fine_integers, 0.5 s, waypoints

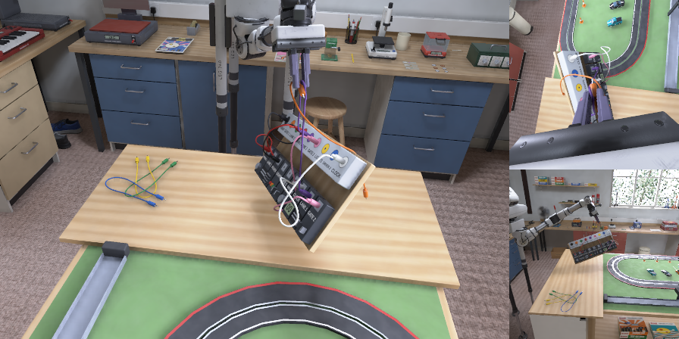R 922 227 523, 45 17 -88, 36 -93 0, 12. Base. Camera 1778 252 890, -80 -12 -58, -16 99 2
92216,22671,52336,-29077,-5473,-7450,1180,0,0,0

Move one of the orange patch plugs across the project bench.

92097,22371,52527,-29004,-5429,-7580,0,-2,-18,-11
